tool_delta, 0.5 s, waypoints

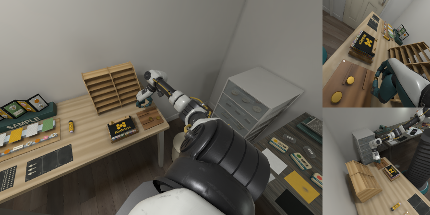R -108 641 579, 0 100 0, -97 0 -25, 3, tips 18 33 106, 19 59 108, 6 44 64, -10 42 58, -22 41 52. Base. Head -55 48. Camera 710, 0 74 67, 100 0 0

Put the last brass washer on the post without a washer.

R537595483500501480497t500503498i501496498m500500500r500500500l500500500 B500500500
